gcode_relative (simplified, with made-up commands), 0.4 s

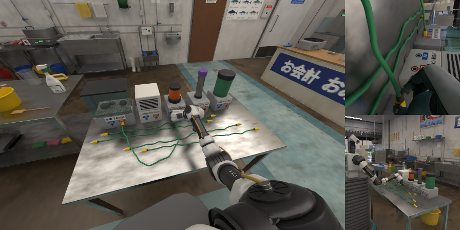R 636 -304 43, 73 -11 -68, 15 99 0, 3, tips 16 35 124, 16 62 125, 7 45 63, -10 42 56, -22 41 51. Base. Head -24 42. Camera 84 -38 659, 66 -30 -69, -41 -91 1

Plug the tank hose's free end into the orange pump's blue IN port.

G91 G1 X8.3 Y-1.9 Z1.8 A0.0 B0.0 C0.0 S0.0
